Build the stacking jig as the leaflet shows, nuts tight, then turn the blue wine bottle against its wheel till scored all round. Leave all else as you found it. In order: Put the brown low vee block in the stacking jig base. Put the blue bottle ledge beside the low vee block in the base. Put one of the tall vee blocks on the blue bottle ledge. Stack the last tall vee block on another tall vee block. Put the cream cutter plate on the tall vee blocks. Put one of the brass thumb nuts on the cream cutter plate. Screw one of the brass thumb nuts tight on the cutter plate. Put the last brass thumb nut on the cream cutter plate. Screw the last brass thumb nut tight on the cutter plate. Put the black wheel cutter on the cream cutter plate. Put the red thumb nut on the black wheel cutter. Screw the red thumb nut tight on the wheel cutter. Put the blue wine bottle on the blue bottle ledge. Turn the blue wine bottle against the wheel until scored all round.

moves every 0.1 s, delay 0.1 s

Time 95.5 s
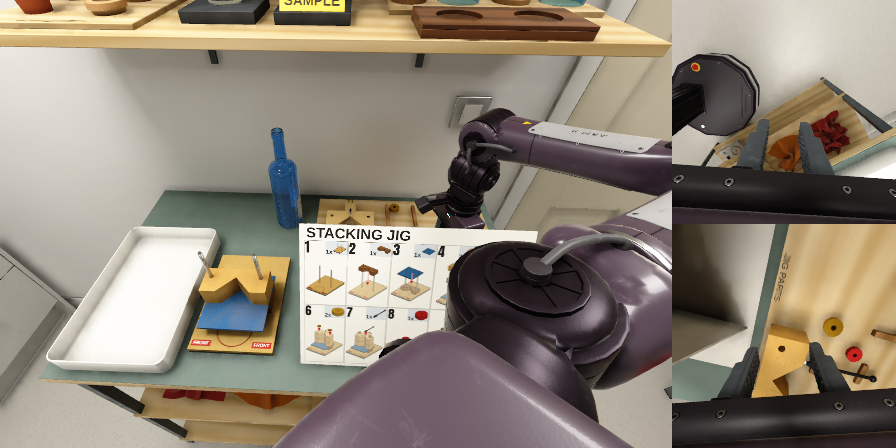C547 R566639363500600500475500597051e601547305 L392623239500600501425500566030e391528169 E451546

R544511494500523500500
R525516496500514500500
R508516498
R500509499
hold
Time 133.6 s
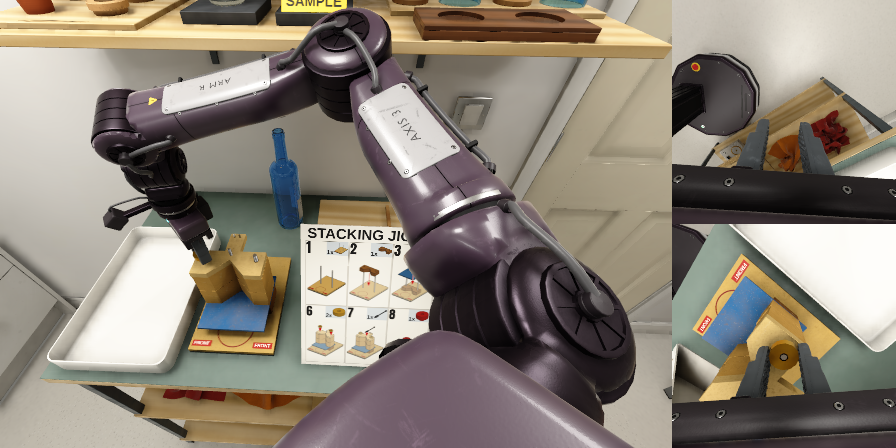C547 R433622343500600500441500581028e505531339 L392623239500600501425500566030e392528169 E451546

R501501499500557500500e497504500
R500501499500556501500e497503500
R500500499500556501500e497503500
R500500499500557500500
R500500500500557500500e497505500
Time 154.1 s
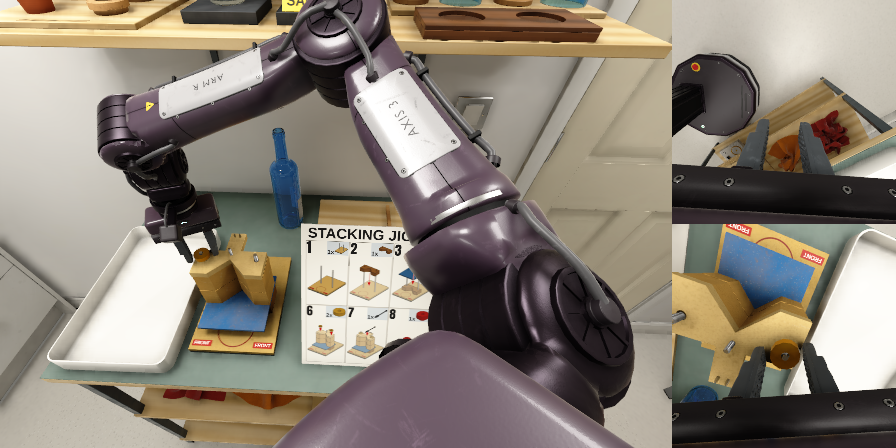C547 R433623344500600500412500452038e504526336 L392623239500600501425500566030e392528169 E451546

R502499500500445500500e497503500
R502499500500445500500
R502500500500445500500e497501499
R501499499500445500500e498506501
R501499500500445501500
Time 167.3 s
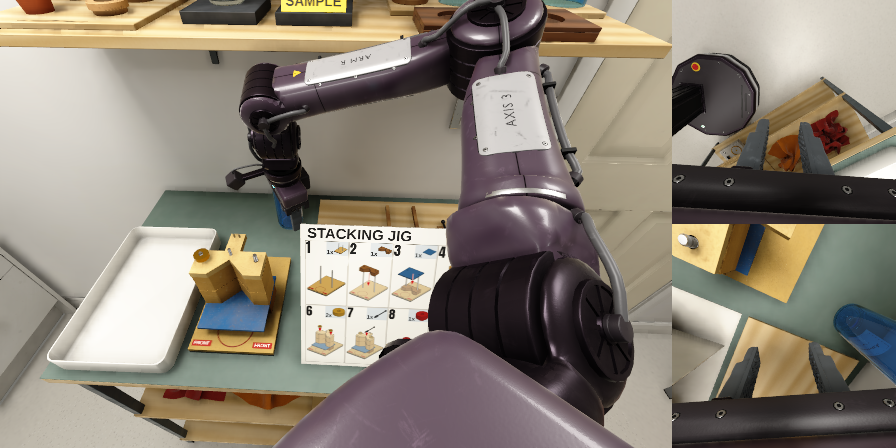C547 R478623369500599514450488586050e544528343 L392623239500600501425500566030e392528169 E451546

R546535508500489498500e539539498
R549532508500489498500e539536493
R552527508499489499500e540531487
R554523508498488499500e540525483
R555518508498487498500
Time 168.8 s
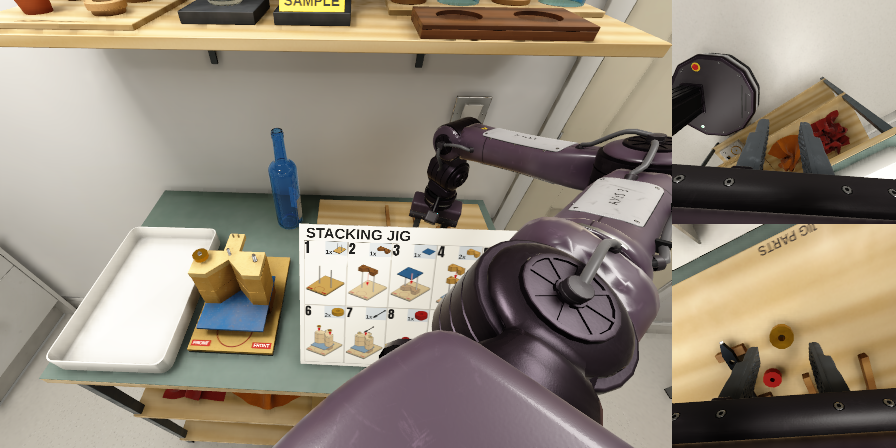C547 R559654382500600500406500534050e591557321 L392623239500600501425500566030e391528169 E451546

R499503498
hold
hold
hold
hold
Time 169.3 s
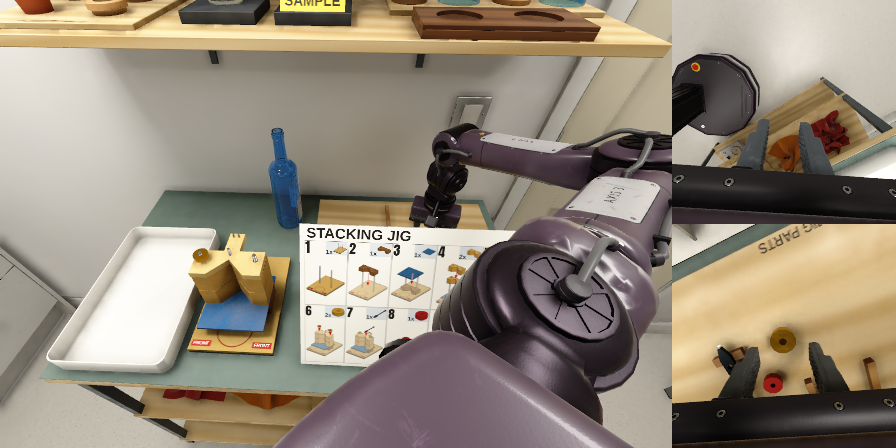C547 R559656382500600500406500534050e591557322 L392623239500600501425500566030e391528169 E451546

hold
R498499498
hold
hold
hold
R500502497499500500500
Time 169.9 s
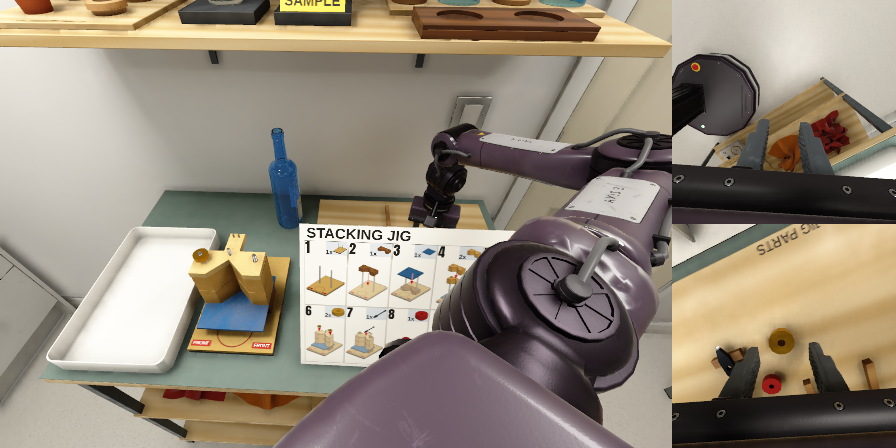C547 R559656382500600500406500534050e591557322 L392623239500600501425500566030e391528169 E451546

R500505495
R501509496
R501511497
R500510497
R500507498
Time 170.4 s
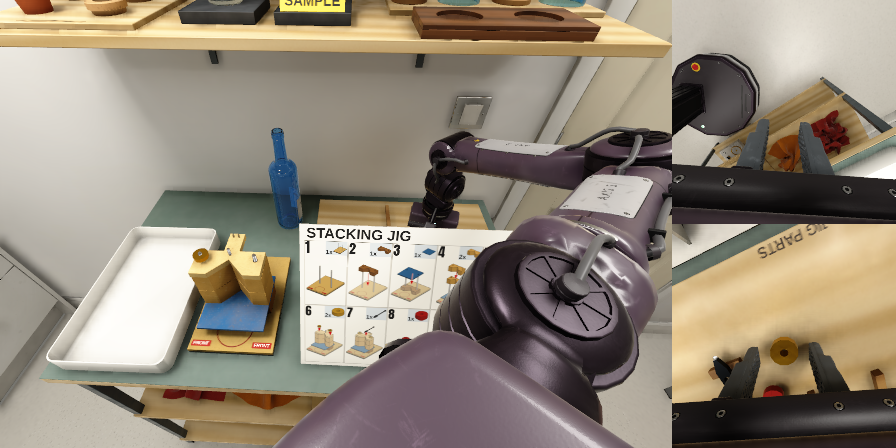C547 R559661381500600499406500534050e590557323 L392623239500600501425500566030e391528169 E451546

hold
hold
R500499499
hold
R500499499500499500468
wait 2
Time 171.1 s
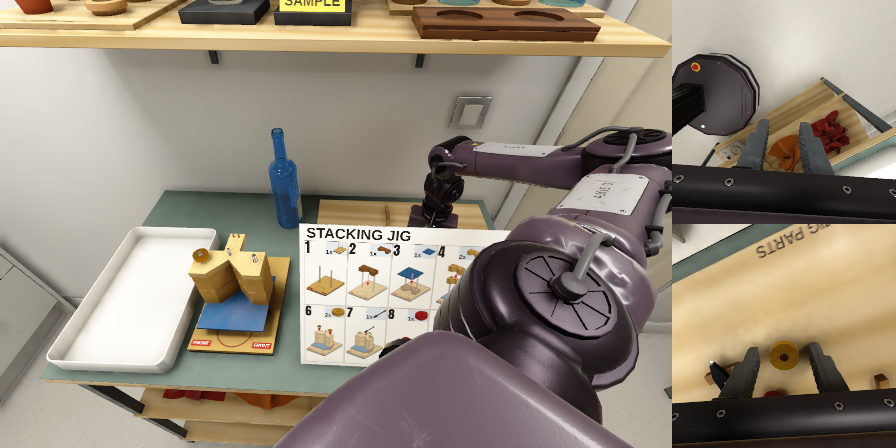C547 R559662381500600499406500534050e589557324 L392623239500600501425500566030e391528169 E451546

hold
hold
hold
hold
hold
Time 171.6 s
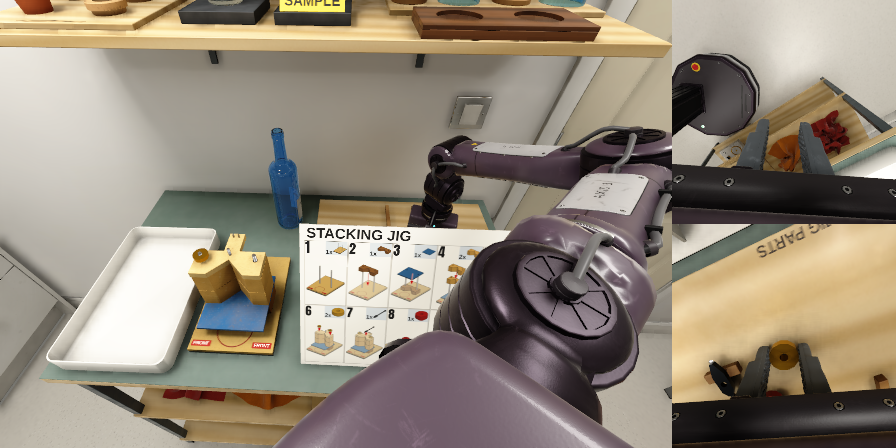C547 R559662381500600499406500533028e589557324 L392623239500600501425500566030e391528169 E451546

R500497499
R500488499
R498478498501498500500
R487468496500489500500
R473464495500478499500
R458472494500466499500
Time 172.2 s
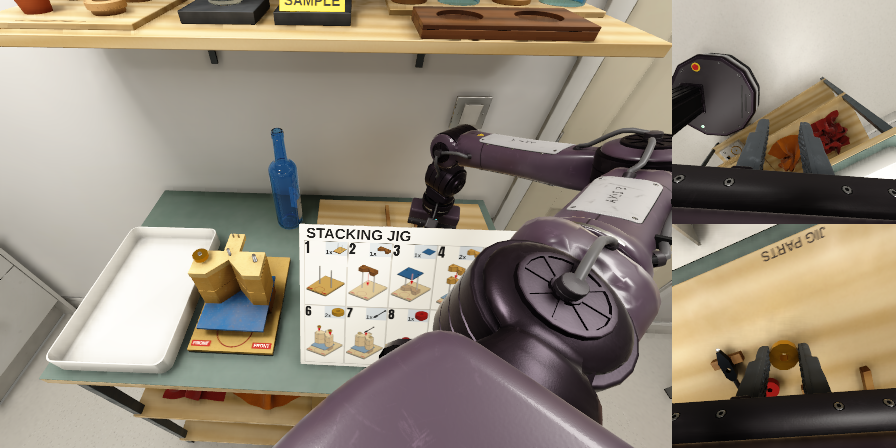C547 R556654380500600500404500527028e591557321 L392623239500600501425500566030e391528169 E451546

R448482494500458500500
R444487493500454500500
R445487492500453500500
R445486492500454500500
R445487492500454500500
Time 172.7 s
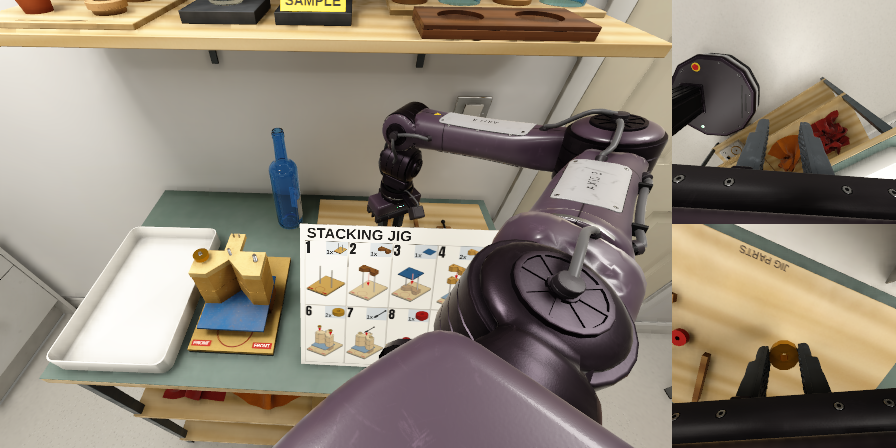C547 R529643377501600500413501451028e582554330 L392623239500600500425500566030e392528169 E451546

R445487492500454500500e464492524 Le500499502
R444486492500454500500
R444485493501454500500
R446487490500454500500e456485517
R447483489501454500500e456475513
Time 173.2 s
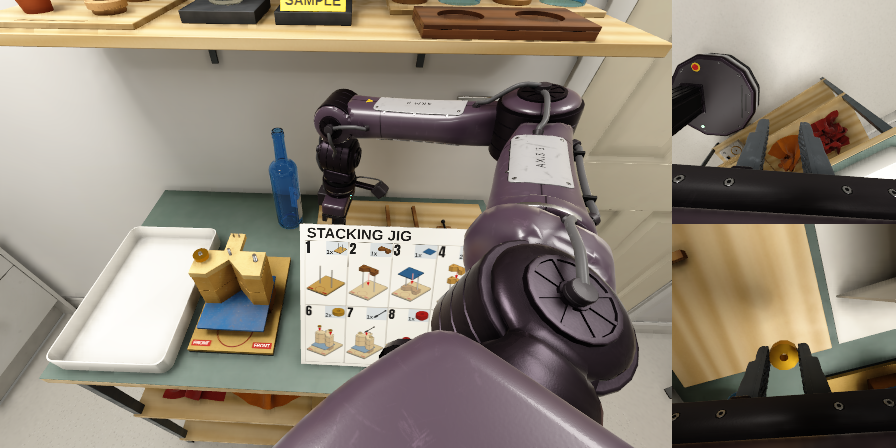C547 R499636373501600501483501401028e563550342 L392623239500600501425500566030e392528169 E451546

R450476488504455499500e456475509
R455471483505457498500e461473504
R460467477505458498500e466472500
R467465470503458498500e471469496
R472467462500456497500e473466492
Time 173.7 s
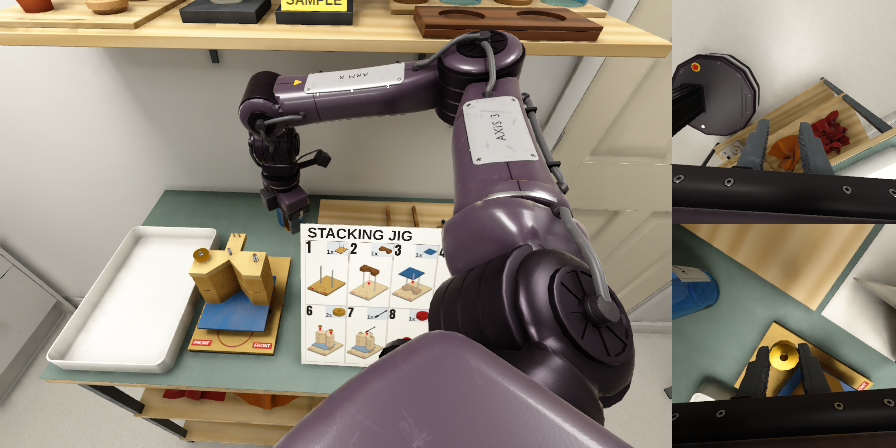C547 R473623365500600508563506423028e543536346 L392623239500600501425500566030e392528169 E451546

R477470456496455497500e477468490
R481473455493457498500e481472489
R488484465494467499500e486479491
R493494478496480500500e489489495
R498499490498491500500
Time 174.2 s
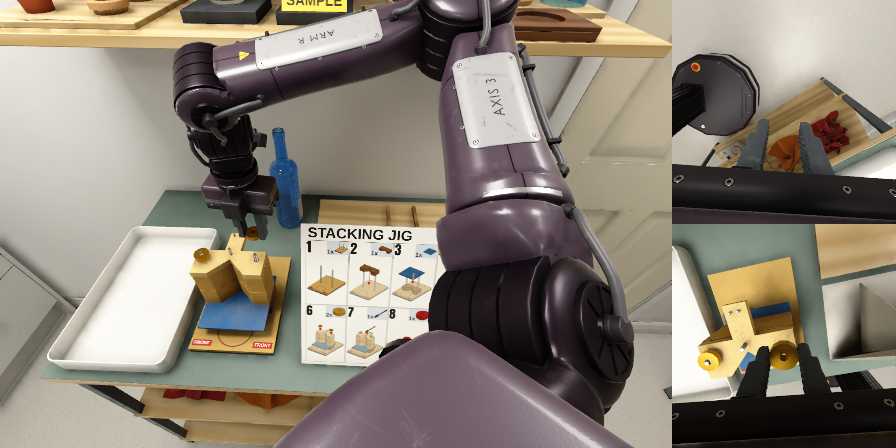C547 R461609345500600502599500489028e533520341 L392623239500600501425500566030e392528169 E451546

hold
hold
hold
R501499499500500500500
hold
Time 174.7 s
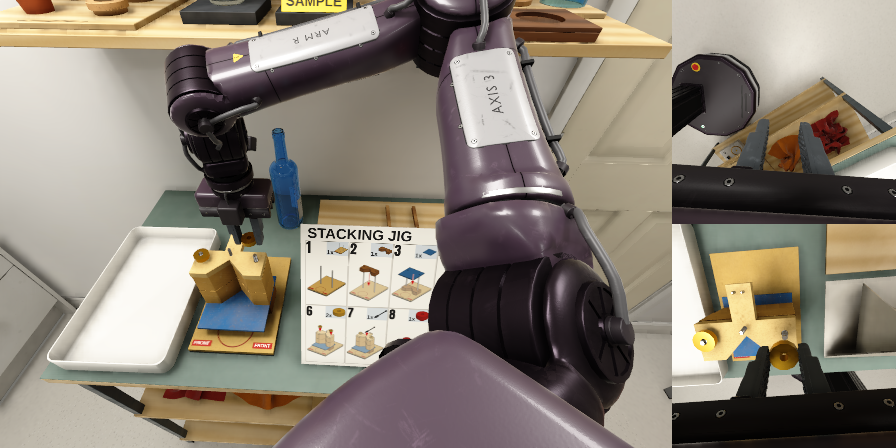C547 R460609342500600500600500498028e532520340 L392624239500600501425500566030e392528169 E451546

R501502499500499500500
R501508500500498500500
R502513500500496500500
R502518500500494500500
R501518499499495500500
R501513499
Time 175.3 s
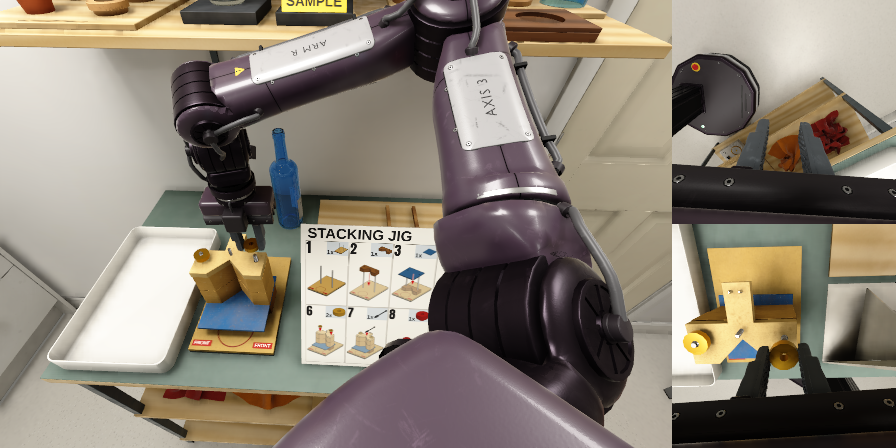C547 R460615342500600500600500504028e531522342 L392624239500600501425500566030e392528169 E451546

R501509499
R502509499
R502508499
R501506499
R501503500500512500500
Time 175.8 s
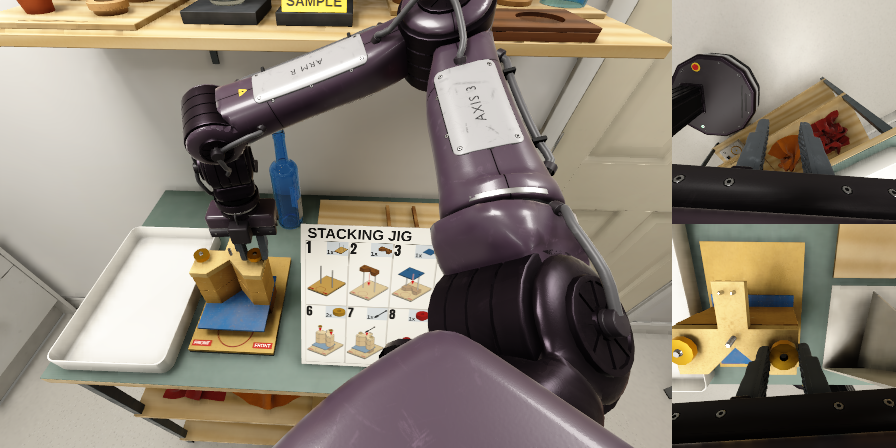C547 R460621342500600499600500506028e530525343 L392624239500600501425500566030e392528169 E451546

R501502500500535500500
R501502500500551500500e497507502
R501502499500556500500
R501502500501556500500
R501502500500556500500
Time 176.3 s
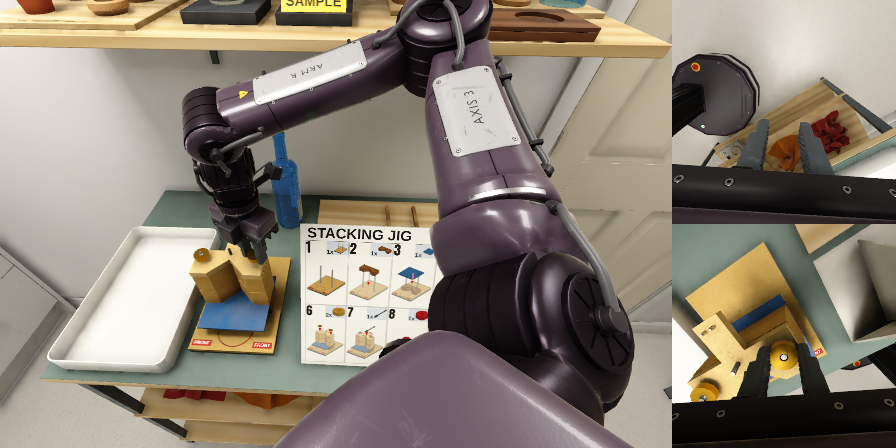C547 R460622342500600500582500443027e530527344 L392623239500600501425500566030e392528169 E451546

R501502500500557500500
R501502500500557500500e498507502
R501501500500557500500
R501501499500557500500
R501501499500556500500e498500500
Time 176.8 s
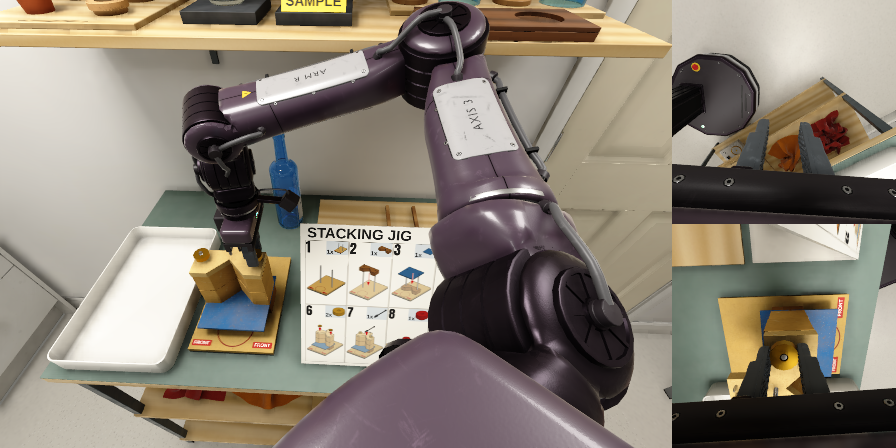C547 R460622342500600500491500400027e531532345 L392623239500600501425500566030e392528169 E451546

R501501499500556500500e496497499
R501501499500557500500
R501501499500557500500e497500500
R501501499500556500500e496497499
R501501499500556500500
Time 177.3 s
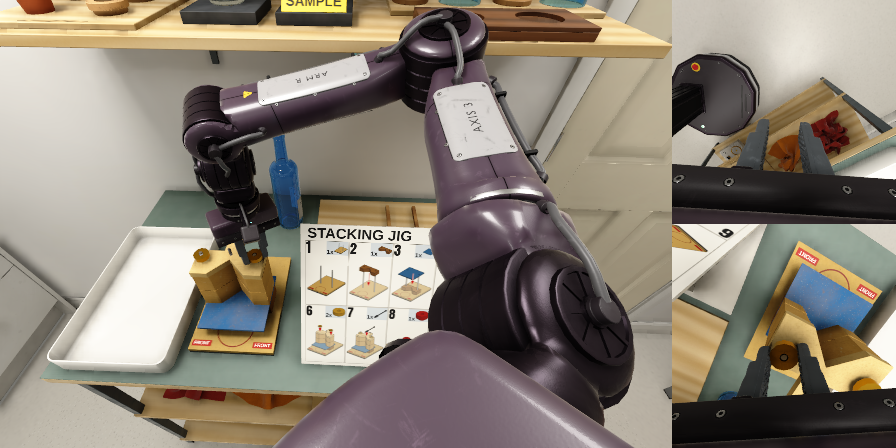C547 R460622342500600500409500460027e531532345 L392623239500600501425500566030e392528169 E451546

R501501499500557500500e497501500
R501501499500557500500e496497499
R501501499500556500500
R501501499500556500500e497504501
R501501499500557500500e496498499
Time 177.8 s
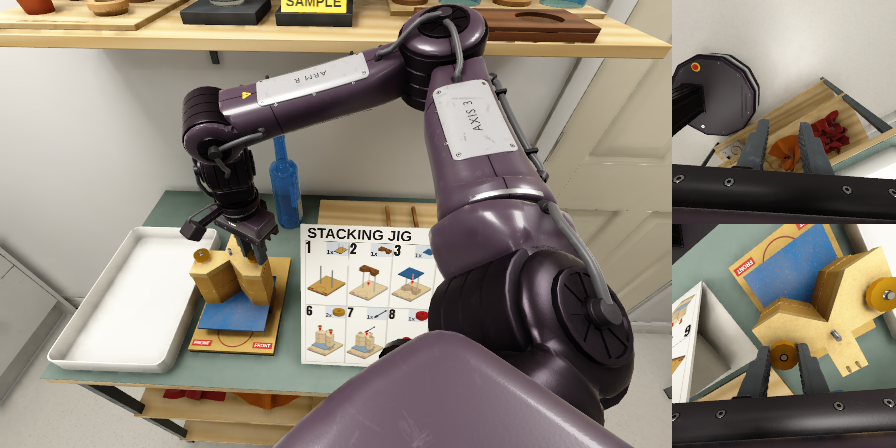C547 R460622342500600500420500560027e531532346 L392624239500600501425500566030e392528169 E451546

R501501499500557500500
R501501499500556500500e498503501
R501501499500556500500e497497499
R501501499500557500500e497497499
R501501499500557500500
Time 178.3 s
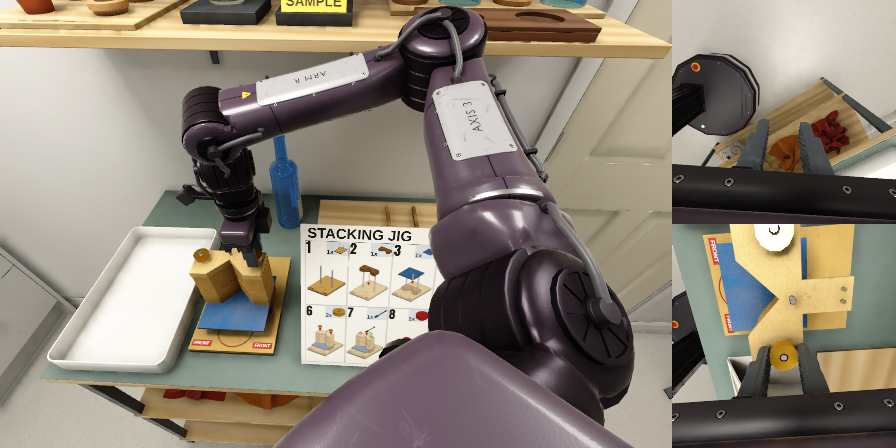C547 R460622342500600500513500599027e531532345 L392623239500600501425500566030e392528169 E451546

R501501499500556500500
R501501499500556501500e499508502
R501501500500544501500
R501501500500521500500
R501501500500506500500
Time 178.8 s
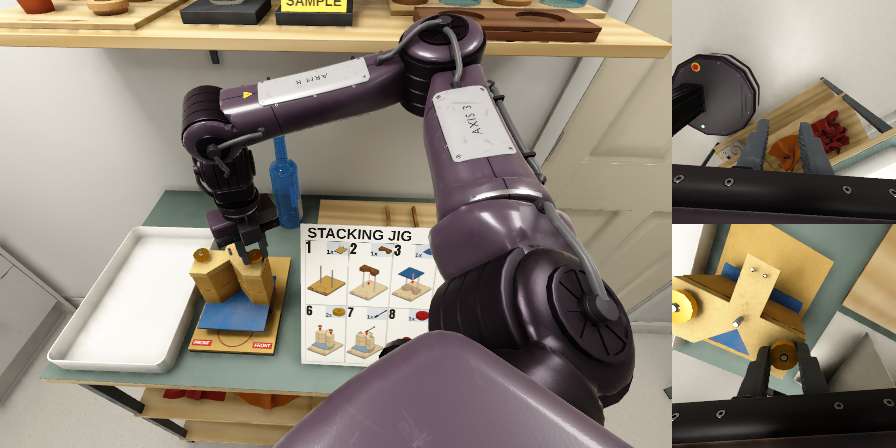C547 R460622342500600500590500544027e531534346 L392623239500600501425500566030e392528169 E451546

hold
hold
R501501499500500500511
hold
hold
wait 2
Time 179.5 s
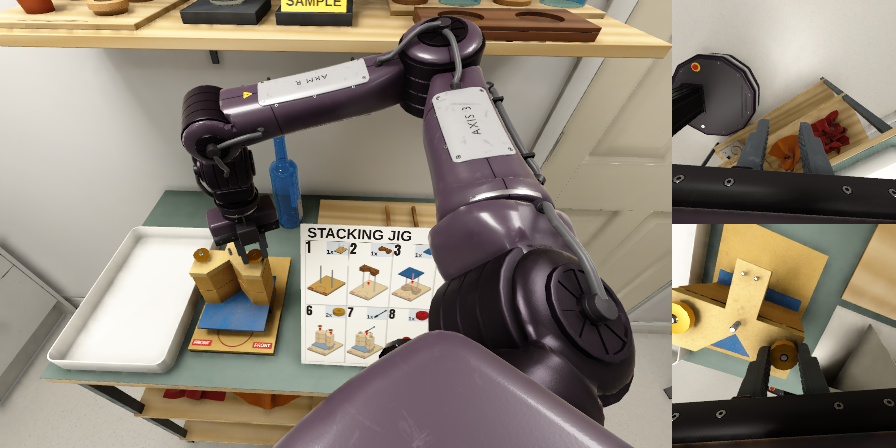C547 R460622342500600500592500540031e531534346 L392623239500600501425500566030e392528169 E451546

hold
R501498499500487500500
R501498499500464500500e497493498
R501499499500448500500
R501499500500444500500
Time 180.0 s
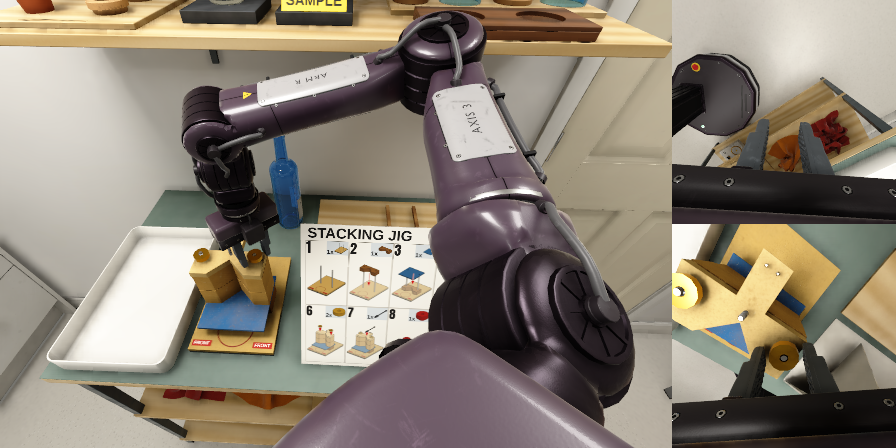C547 R460622342500600500572500569038e531533346 L392623239500600501425500566030e392528169 E451546

R501499500500443500500e496493498
R501500500500443500500
R501499499500443500500e496491497
R501499499500443500500
R501499499500443500500
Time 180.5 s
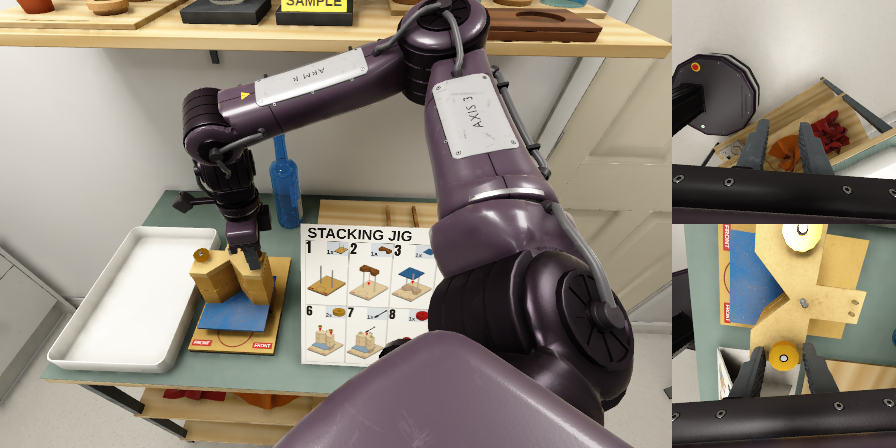C547 R460622342500600500472500596038e530529344 L392623239500600501425500566030e392528169 E451546

R501500499500442500500e495490496
R500499499500442500500
R501499499500443500500
R501499499500443500500e500501501
R501499500500443501500
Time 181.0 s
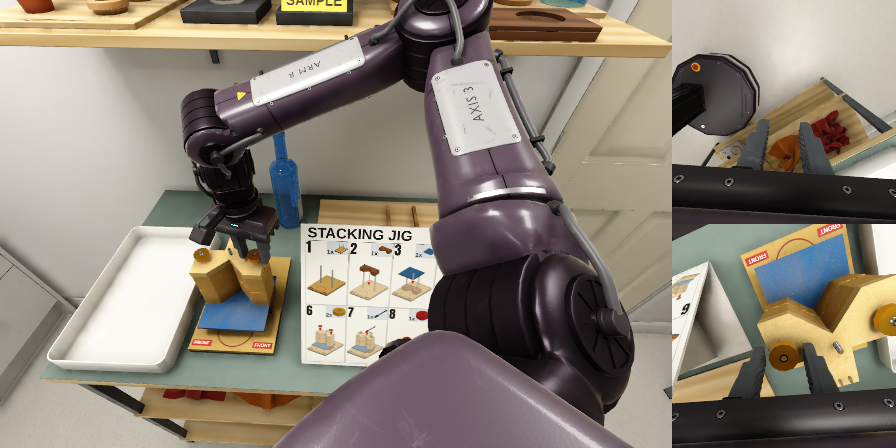C547 R460622342501600500402501520038e529525343 L392623239500600501425500566030e392528169 E451546

R501500500500443500500e499502501
R501500499500443500500
R501499499500443500500
R501499499500443500500e499502501
R501499499500443500500
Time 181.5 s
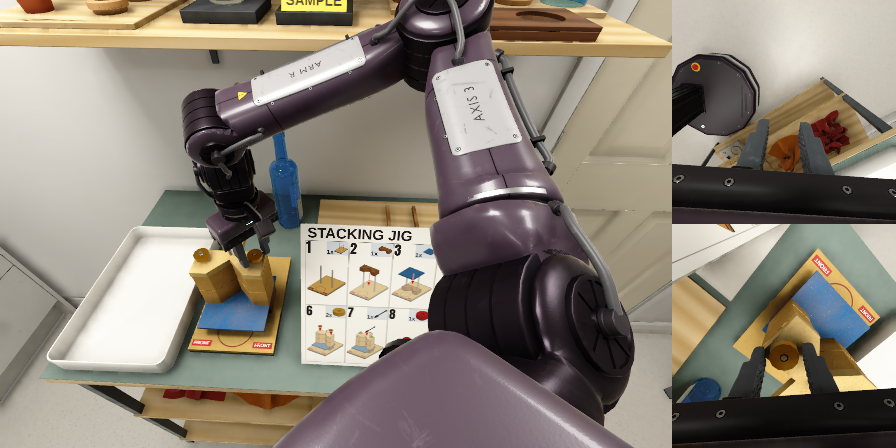C547 R460622342500600500437500422038e529525343 L392623239500600501425500566030e392528169 E451546

R501499500500442500500e498502501
R501499500500442500500
R501500499500443500500
R501499499500443500500e498501500
R501499499500443500500
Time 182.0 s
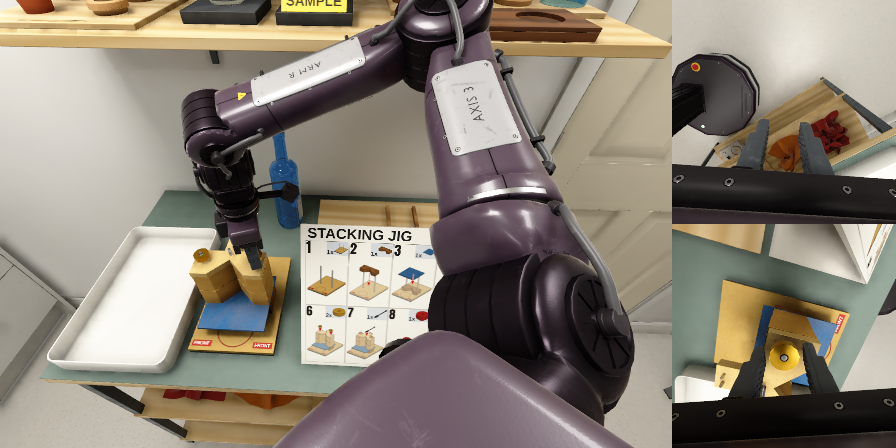C547 R460622342500600500540500408038e529525343 L392623239500600501425500566030e392528169 E451546

R501499500500443500500
R501499499500442500500e498501501
R501499499499452500500
R501500500499469500500
R501500500500479500500
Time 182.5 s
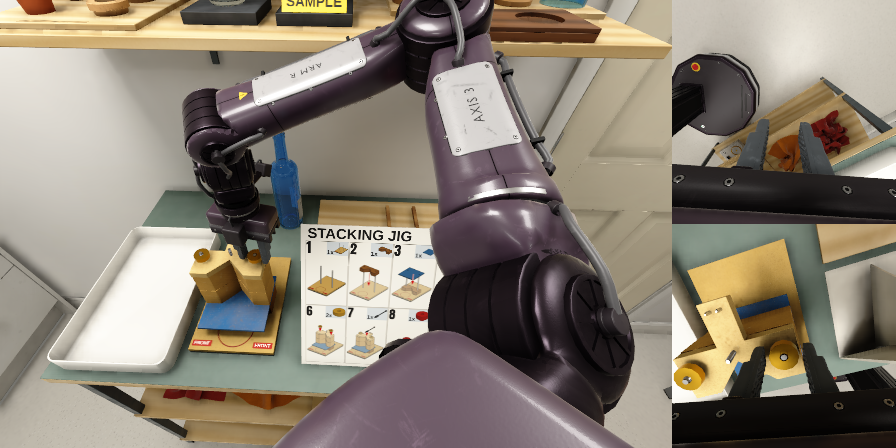C547 R460622342500600500598500482038e530525343 L392624239500600501425500566030e392528169 E451546

R501499499500482500500
R501499499500483500500
R501499499500483500500e495492496
R501500498500484500500e488473485
R501499499500490500500e487472484
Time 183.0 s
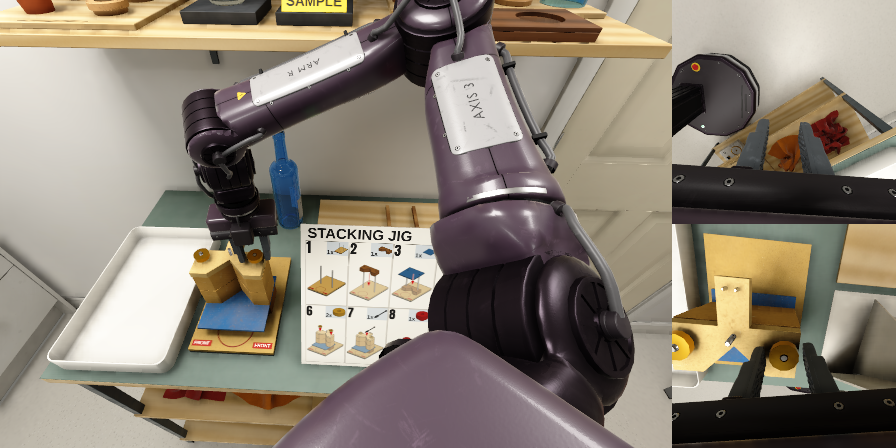C547 R460622342500600499599500517038e529523342 L392623239500600501425500566030e392528169 E451546

hold
R501499499500499500500
hold
hold
hold
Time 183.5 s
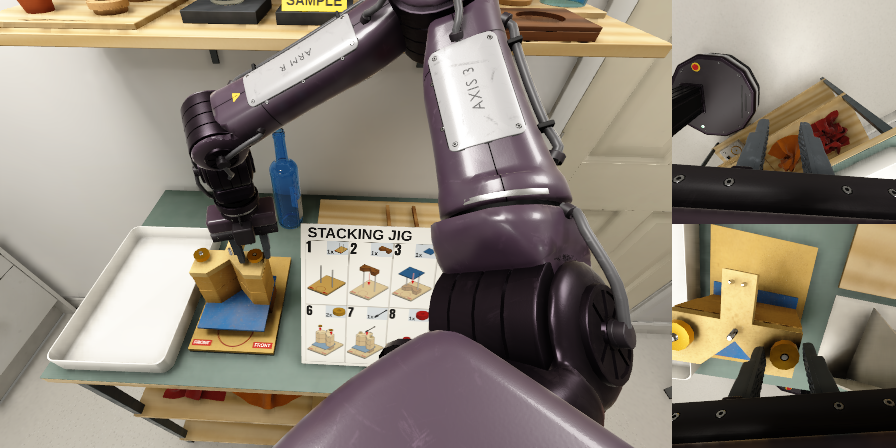C547 R460622342501600500597500523038e526515338 L392623239500600501425500566030e392528169 E451546

hold
R502500499
R503500499
hold
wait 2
R500499500500500501480
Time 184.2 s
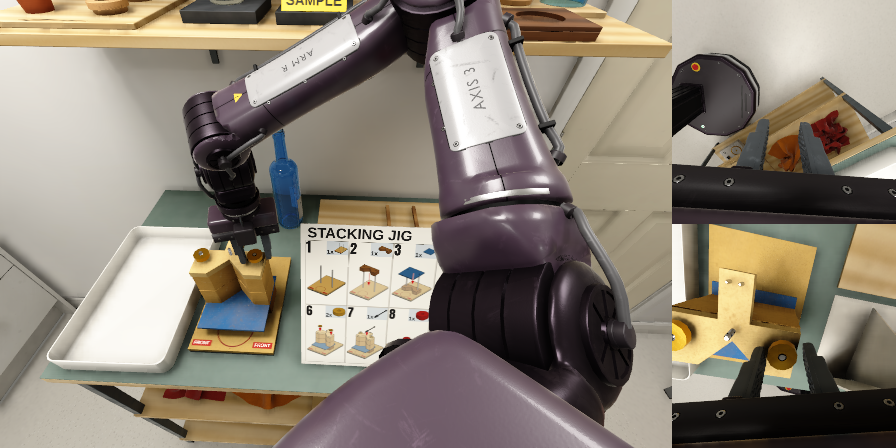C547 R460622342501600500597500523038e526515338 L392623239500600501425500566030e392528169 E451546

R499499500500504501500
R499499500500524500500e503521512
R501500500500546500500e507535518
R501500500500556500500
R501500500500558500500
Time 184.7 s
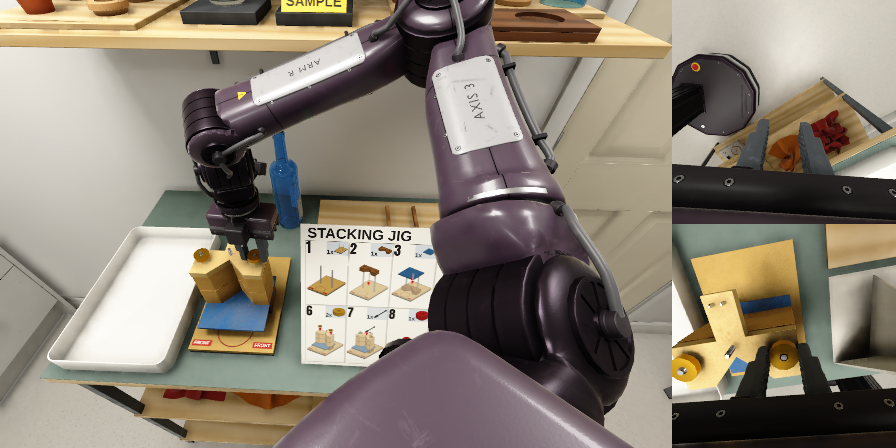C547 R460622342500600499597500477029e529523342 L392623239500600501425500566030e392528169 E451546

R501500500501558500500
R501500500500558500500
R501500500500557500500e499506502
R501500500500557500500
R501500500500558500500e499506502
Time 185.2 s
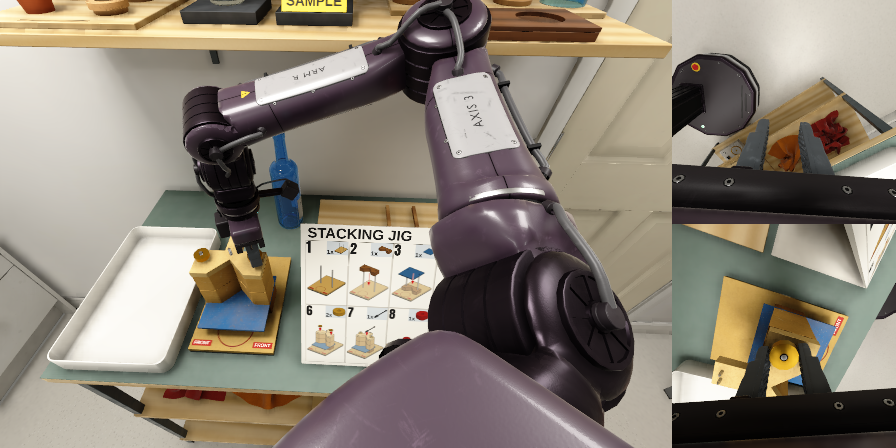C547 R460622342500600500524500403029e530529344 L392623239500600501425500566030e392528169 E451546

R501500500501557500500
R501500500501557500500
R501500500500557500500e497504501
R501500500500558500500e497497499
R501500500500558500500
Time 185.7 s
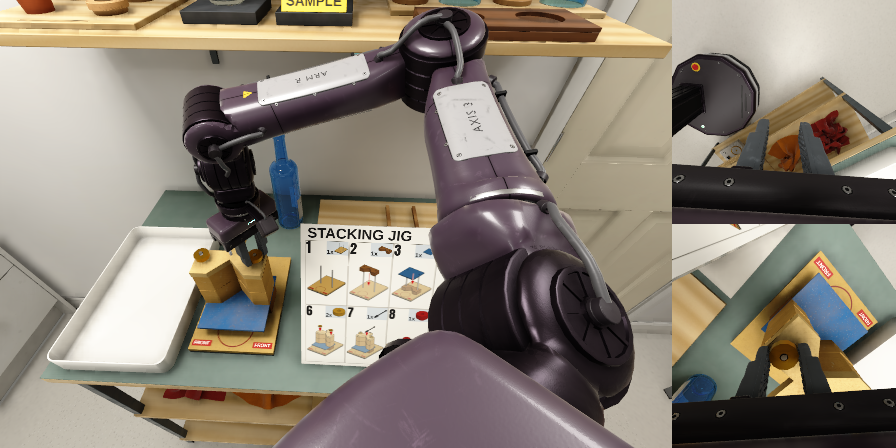C547 R460622342500600500425500434029e531532346 L392623239500600501425500566030e392528169 E451546

R501500500500557500500e497501500
R501500500500557500500e495495498
R501500500500558500500
R501500500500557500500e497504501
R501500500500557500500e496501500
